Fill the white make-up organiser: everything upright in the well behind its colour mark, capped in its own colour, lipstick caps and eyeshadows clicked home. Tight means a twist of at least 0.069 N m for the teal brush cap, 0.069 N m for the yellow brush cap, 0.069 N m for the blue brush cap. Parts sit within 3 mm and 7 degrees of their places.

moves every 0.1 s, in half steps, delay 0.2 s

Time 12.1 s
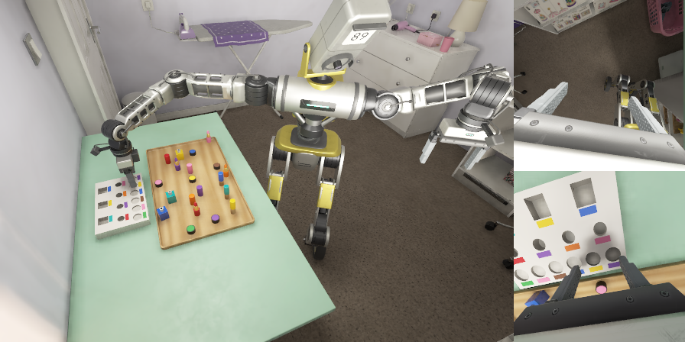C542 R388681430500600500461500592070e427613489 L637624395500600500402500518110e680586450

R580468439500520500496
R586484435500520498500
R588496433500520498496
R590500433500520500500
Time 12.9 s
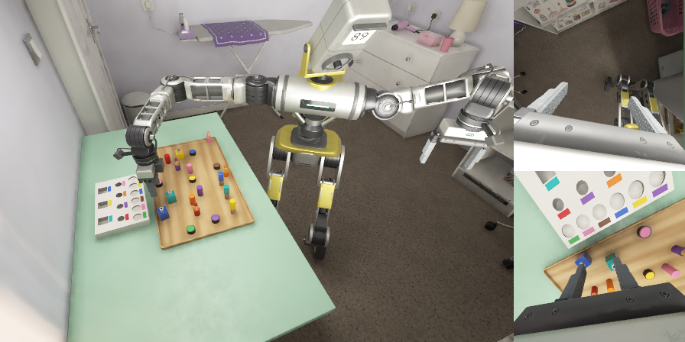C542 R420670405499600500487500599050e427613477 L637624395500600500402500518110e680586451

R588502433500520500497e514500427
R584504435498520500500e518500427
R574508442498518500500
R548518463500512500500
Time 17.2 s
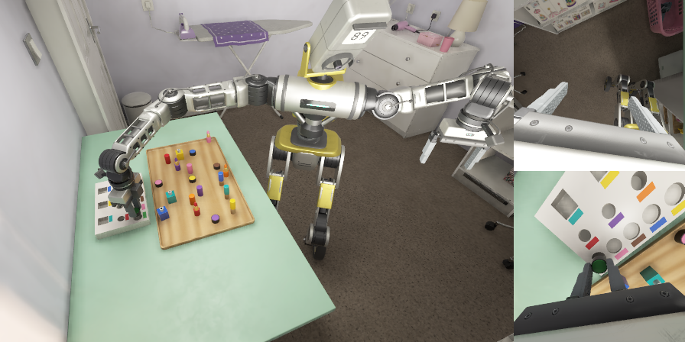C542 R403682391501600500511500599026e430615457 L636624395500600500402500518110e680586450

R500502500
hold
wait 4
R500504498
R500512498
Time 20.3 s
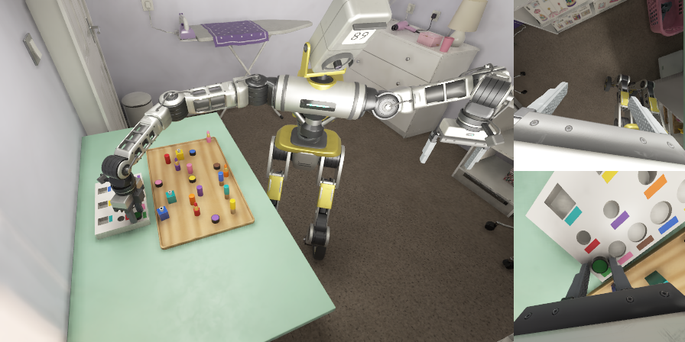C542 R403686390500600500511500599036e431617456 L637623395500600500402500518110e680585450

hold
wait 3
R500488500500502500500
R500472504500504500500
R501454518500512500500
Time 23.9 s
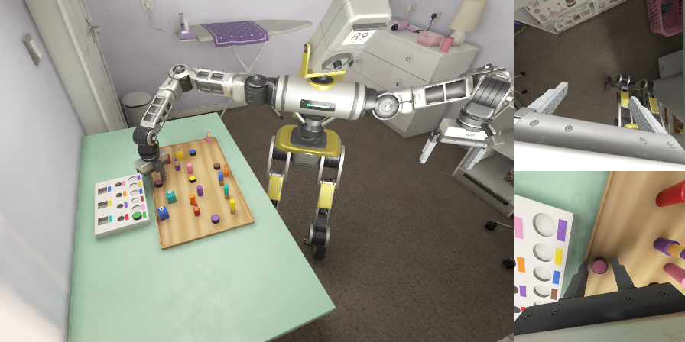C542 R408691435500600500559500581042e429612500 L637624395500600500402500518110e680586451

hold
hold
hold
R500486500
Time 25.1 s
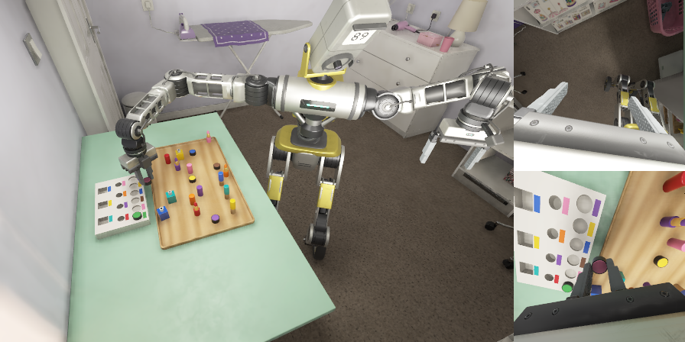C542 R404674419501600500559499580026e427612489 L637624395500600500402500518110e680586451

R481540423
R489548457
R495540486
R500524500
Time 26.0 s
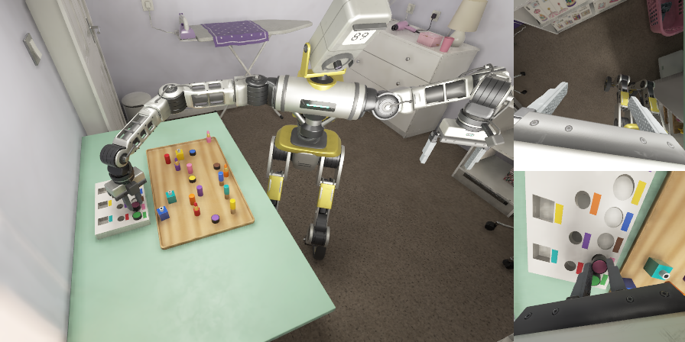C542 R399683399500600500559500581026e428615464 L637624395500600500402500518110e680586451

hold
R498502500
R498504500
R498510500
R500516500
R500512500
hold
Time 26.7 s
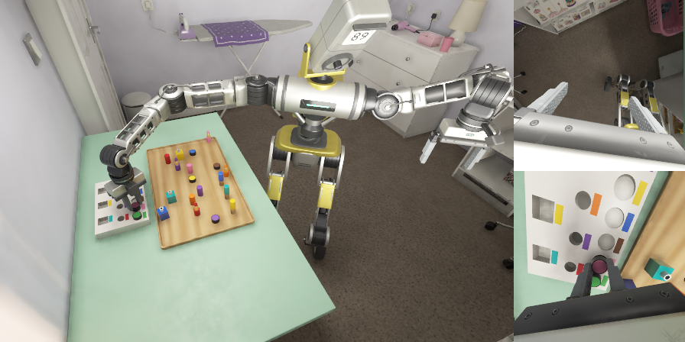C542 R399684400500600500559500580026e428615464 L637624395500600500402500518110e680586451

hold
R500512500
R500524500
R500536500
R500544500
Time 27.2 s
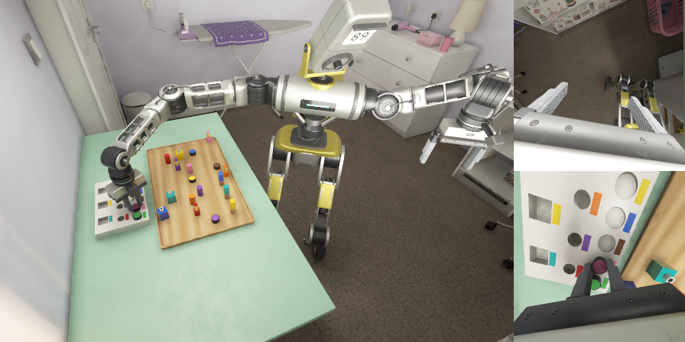C542 R399686399500600500559500580026e428616464 L637624395500600500402500518110e680586450

R500546500
hold
hold
hold
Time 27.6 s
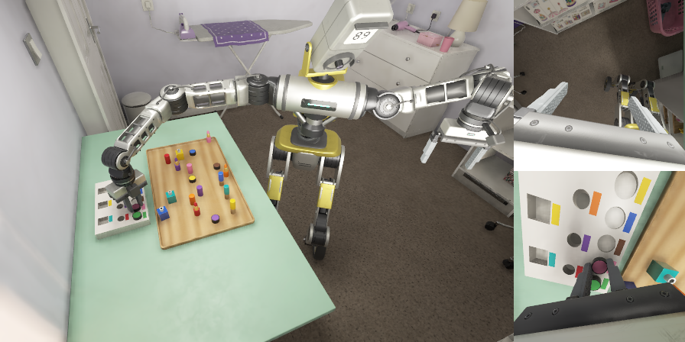C542 R399686400500600499560500580027e429616463 L637624396500600500402500518110e680586450

R500518500
R500500500
R500496500
hold
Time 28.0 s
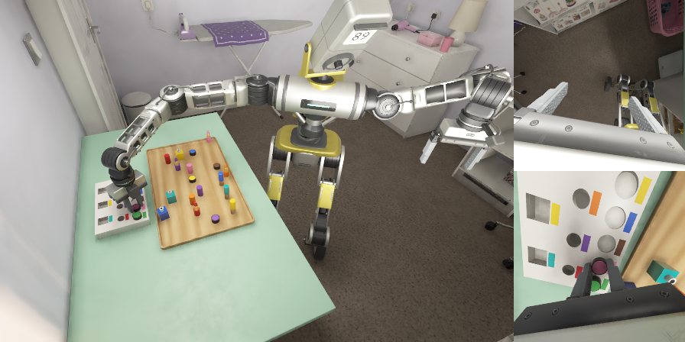C542 R399687400500600500560500580026e429616463 L637624395500600500402500518110e680586451

hold
hold
R498494498500500500510
hold
R500498500
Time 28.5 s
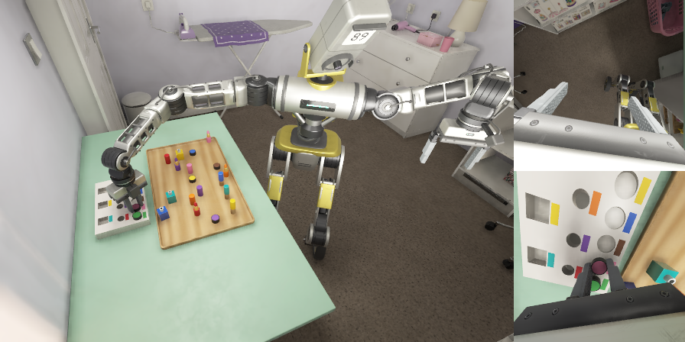C542 R399687400500600500559500580026e428616464 L637623395500600500402500518110e680586451

hold
hold
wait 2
R502488502
R504472504
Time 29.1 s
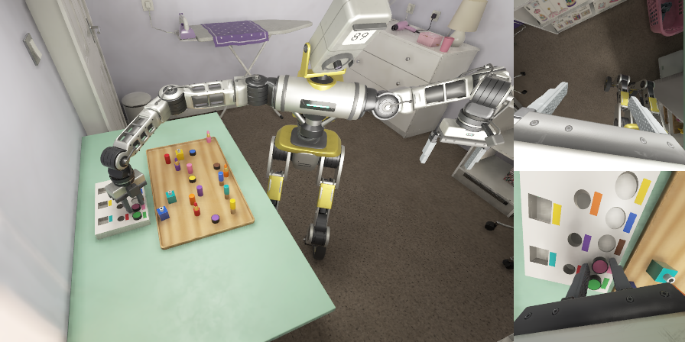C542 R399686399500600500559500580036e428616464 L637623395500600500402500518110e680586451

R515452517
R530442534500500500503
R547448553
R560462564
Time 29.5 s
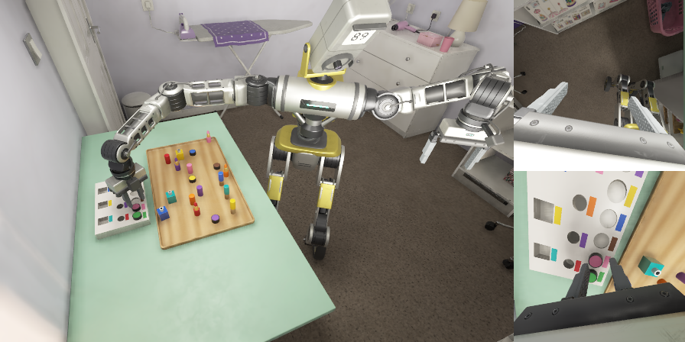C542 R401679402500600500559500580039e428614467 L637624395500600500402500518110e680586451

R566476572
R568486574
R570494576
R570500576
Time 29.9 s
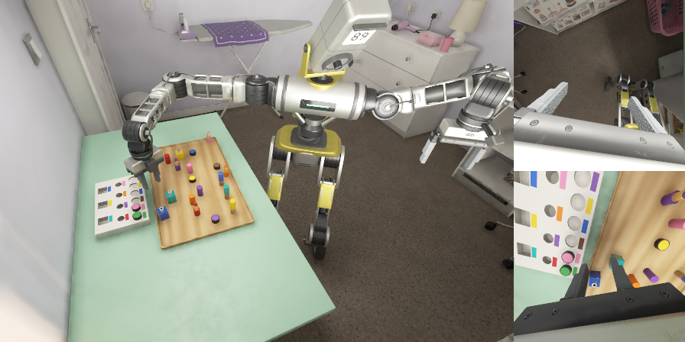C542 R414671416500600500559501580039e427612485 L637624395500600500402500518110e680586451

R570502574
R570502574502500498503e524504574 Le500500500
R564506570e526508568
R556512562
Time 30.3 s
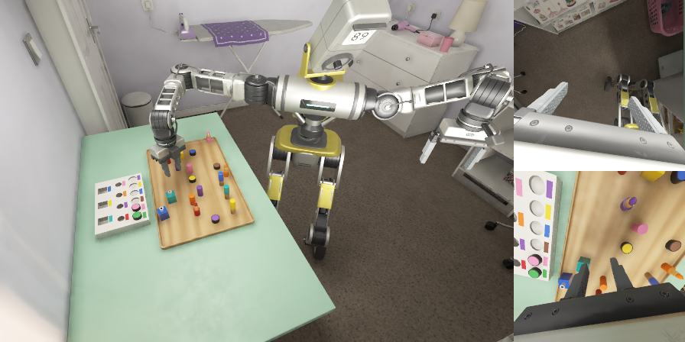C542 R429671432500600500559501580040e430612502 L637624395500600500402500518110e680586451

R538522540
R517526517500500500500
R504518504
hold
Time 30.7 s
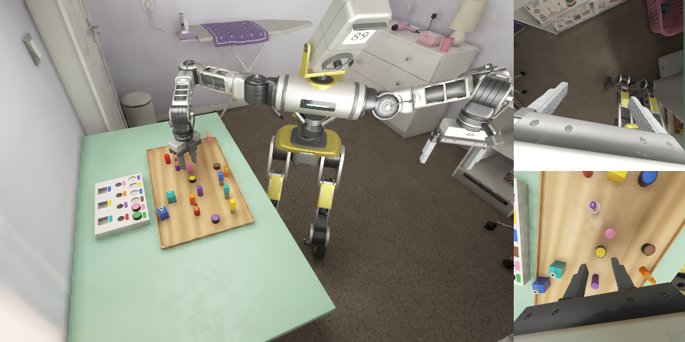C542 R439674442500600500559500580042e435613514 L637624395500600500402500518110e680585451

R500500500
hold
R500502500
R500508500
R500518500
R500534500
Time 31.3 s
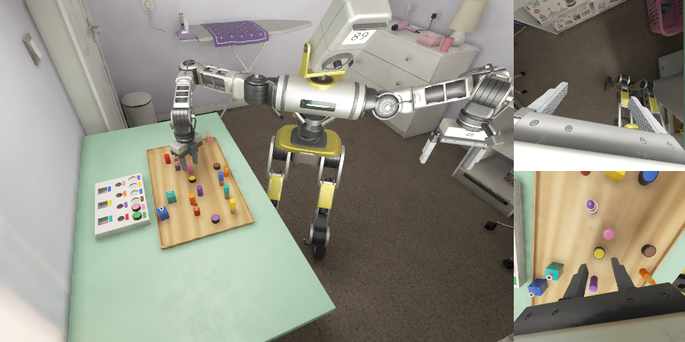C542 R440675443500600500559500580042e435612514 L637624395500600500402500518110e680586451

R500548500
R498552500
R500550500
R500538500
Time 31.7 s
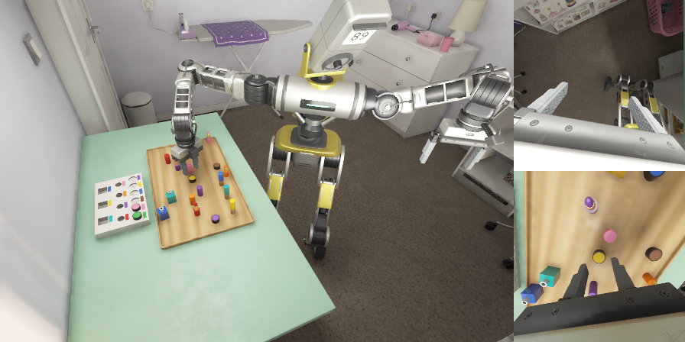C542 R440682443500600500559500580042e435612513 L637624395500600500402500518110e680586451

R500526500
hold
hold
hold
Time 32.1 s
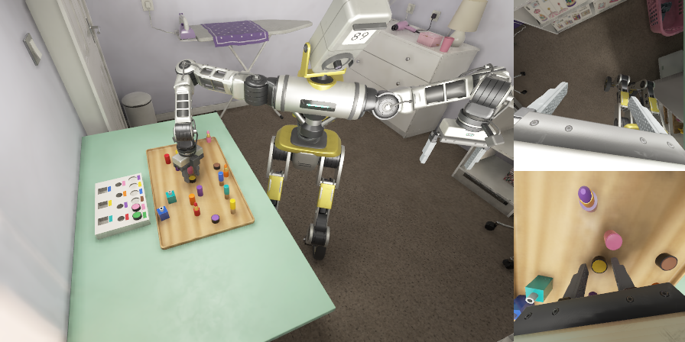C542 R439691443500600500559500580042e433611510 L637624395500600500402500518110e680586451

R500500500500500500460
R500500500500500500460
R500500500500500500469
hold
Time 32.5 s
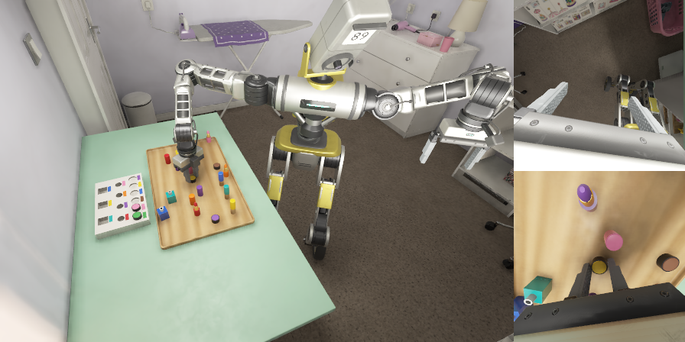C542 R439691443500600500559500580027e433611510 L637624395500600500402500518110e680586451

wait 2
R500486500
R496470498e503504512
R480452493e505508512
R463440488e502508506
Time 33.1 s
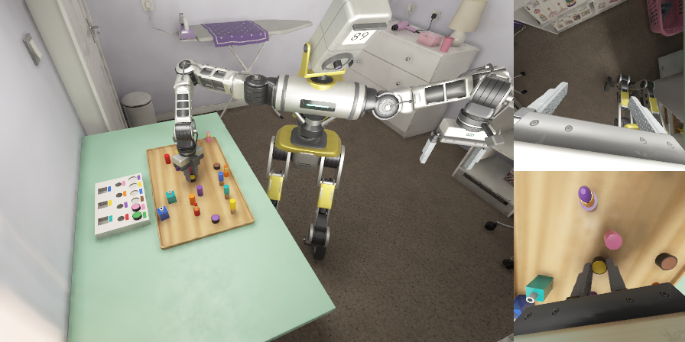C542 R439689443500600500559500580026e433611511 L637624395500600500402500518110e680586451

R437442482
R419454475
R410468470
R406480470
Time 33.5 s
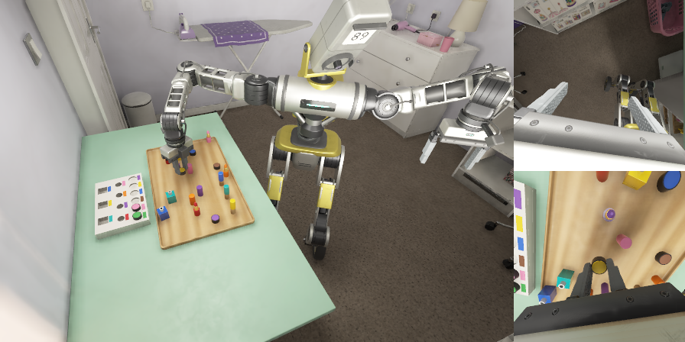C542 R429677440500600500559500580026e434612512 L637624395500600500402500518110e680586450

R404492470
R402498468
R402504468
R404510470
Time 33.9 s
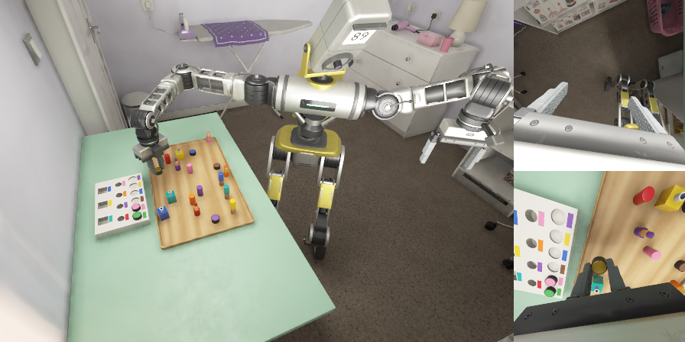C542 R409673433501600500559499580026e431612503 L637624395500600500402500518110e680586451

R417526475
R437542480
R465546490
R488536497
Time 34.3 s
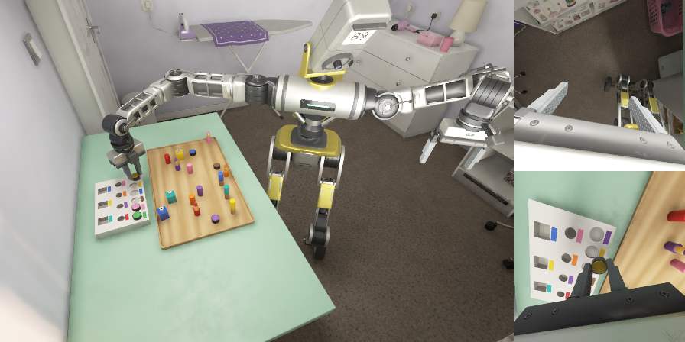C542 R390677428501600500559500580026e427612490 L637624395500600500402500518110e680586451

R500520500
hold
R500502500
hold
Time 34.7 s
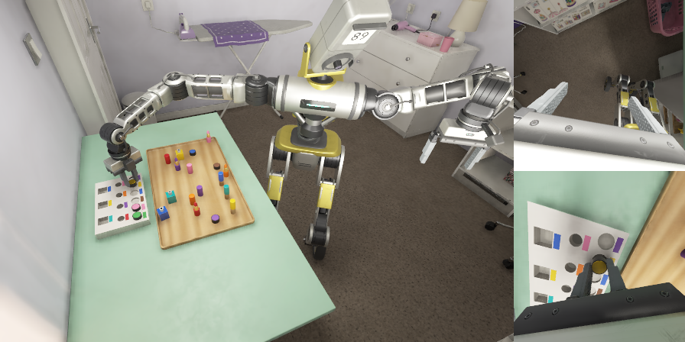C542 R387683427500600500559500580026e427613485 L637624395500600500402500518110e680586451

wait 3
R500502502
R500504502
R500510502
R500516500
hold
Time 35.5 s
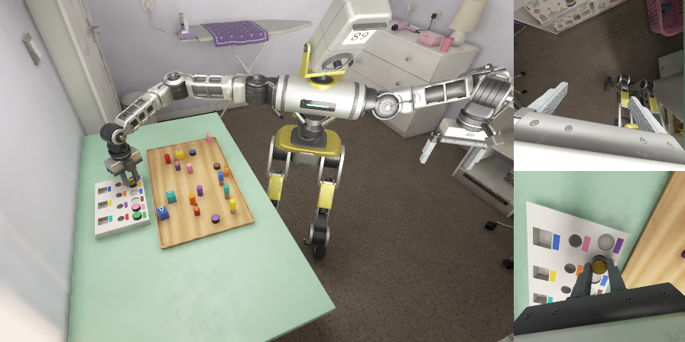C542 R387684427500600500559500580026e427613485 L637624395500600500402500518110e680586450

hold
hold
R500512500
R500522500
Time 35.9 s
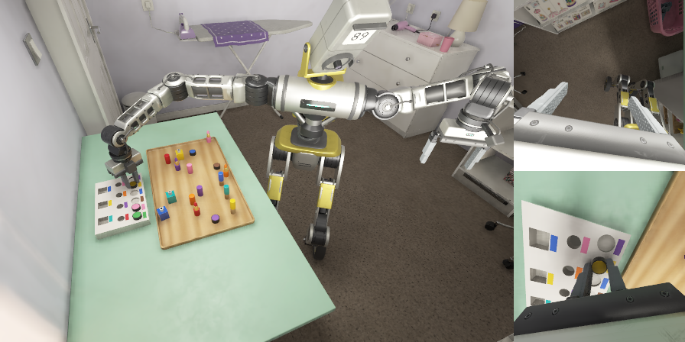C542 R387686427500600500559500581026e427614485 L637624395500600500402500518110e680586450

R500534500
R500544500
R500546502
hold
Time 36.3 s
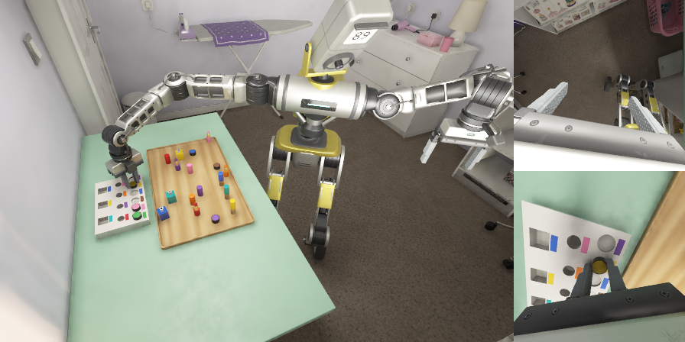C542 R387686427499600499560501580027e427614485 L637624395500600500402500518110e680585450

hold
R500540500
R500536500
R500518500
R500500500
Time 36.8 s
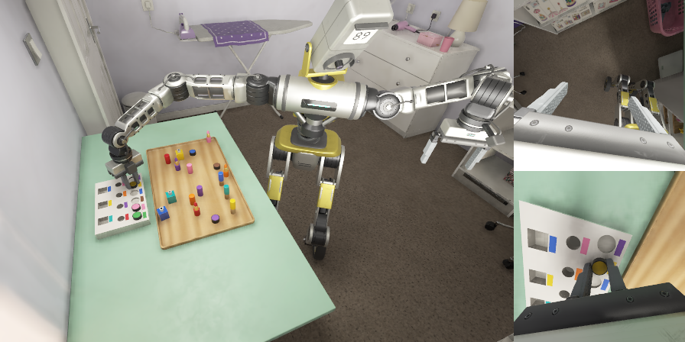C542 R387687427499600499560501580026e427614484 L637624395500600500402500518110e680586450

R500496500
R500494500
hold
hold
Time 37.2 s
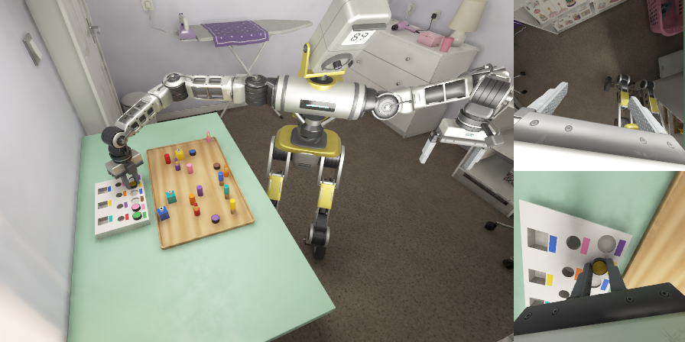C542 R387687427500600500559500580026e427614485 L636624395500600500402500518110e680586451

R500494500500500500510
hold
hold
hold
hold
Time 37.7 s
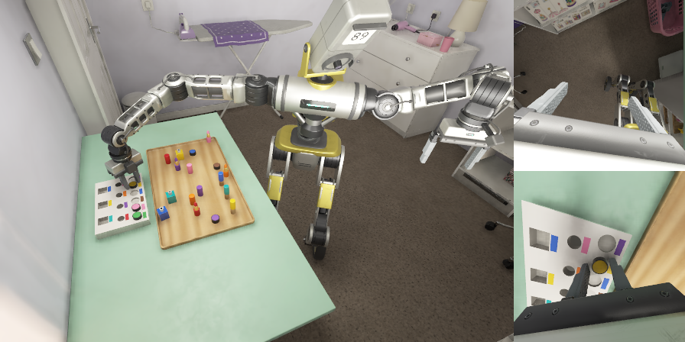C542 R387686427500600499559501580036e427614485 L637623395500600500402500518110e680585451

hold
hold
hold
R500502502
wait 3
R502486500
R506468496
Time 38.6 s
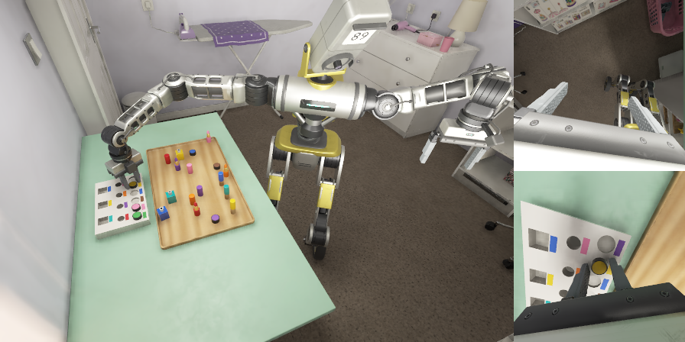C542 R387686427500600500559500580036e427614485 L637623395500600500402500518110e680586451

R527450488
R551440479
R574448472
R588462465500500498503
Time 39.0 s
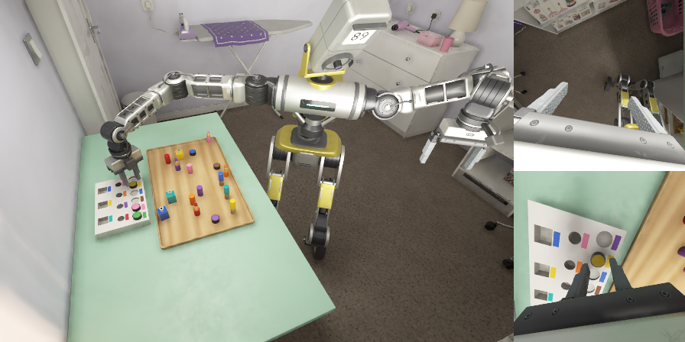C542 R389680426500600500559500581036e427613487 L636623395500600500402500518110e680586450

R596478462
R599488460
R601498460
R603500458500500500500
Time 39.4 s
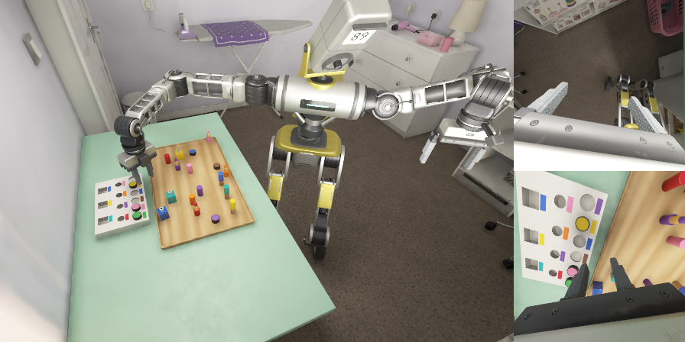C542 R407671419500600500559500580039e427612488 L637624395500600500402500518110e680585450

R601500460e496498462
R601500460e499494454 Le500498500
R601500460e501496446
R601500460e502500440
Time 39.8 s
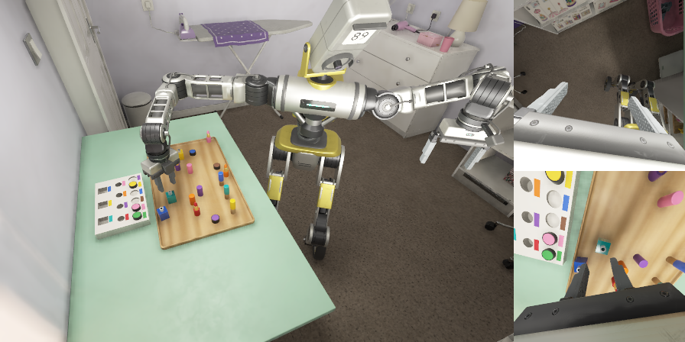C542 R429671410500600500559500580039e427612482 L637623395500600500402500518110e680585450

R601500460e506498434
R599502460500500498503e510498428
R594504462e514498427
R584510467500500500500e516502433
